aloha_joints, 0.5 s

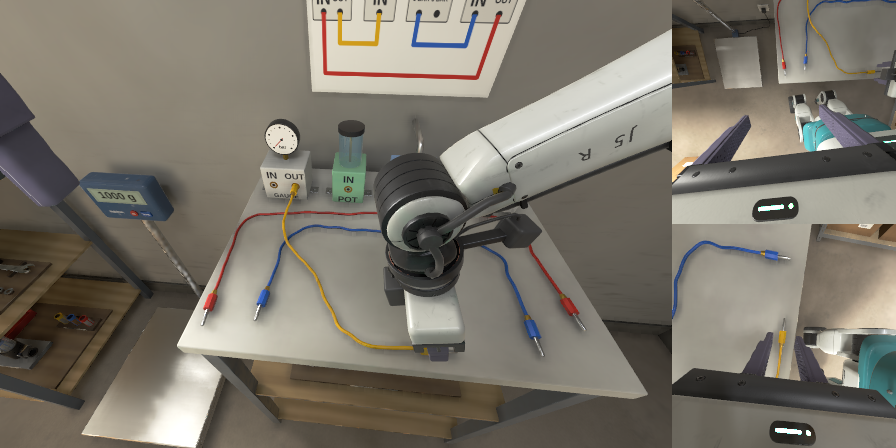R joints 125 18 -121 126 -67 75 7, 301 -143 70, -3 -31 -95, -100 9 0, 40. L joints -1 137 43 109 -31 101 -135, 281 244 358, 0 0 -100, 0 -100 0, 128. Torso joints 363. Base. Head 0 46. Camera 150 0 454, 70 0 -72, 0 -100 0
[-0.018, 2.386, 0.755, 1.906, -0.549, 1.764, -2.352, 1.00, 2.186, 0.312, -2.113, 2.195, -1.178, 1.312, 0.120, 0.32, 0.363, 0.000, 0.000, 0.000, 0.000, 0.798]

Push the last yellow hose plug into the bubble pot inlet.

[-0.018, 2.385, 0.755, 1.907, -0.549, 1.762, -2.352, 1.00, 2.095, 0.254, -2.204, 2.185, -1.299, 1.216, 0.181, 0.32, 0.364, 0.000, 0.000, 0.000, 0.001, 0.797]
